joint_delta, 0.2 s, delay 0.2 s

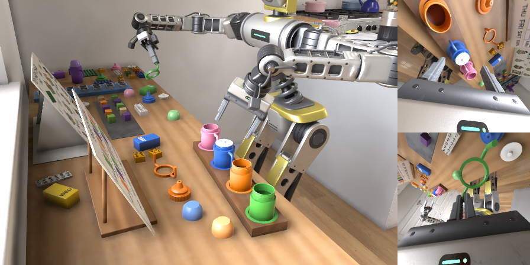R joints 62 79 -56 82 128 -100 39, 384 -384 192, -12 68 -72, -56 -65 -52, 6. L joints 99 89 -96 118 105 -71 73, 381 317 167, 21 -38 -90, 67 -62 41, 84. Torso joints 388. Base. Camera 821 1077 543, -37 -83 -42, -92 40 1

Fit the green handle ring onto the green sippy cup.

R468446497569657585527494 L453446494535635663601500 T501
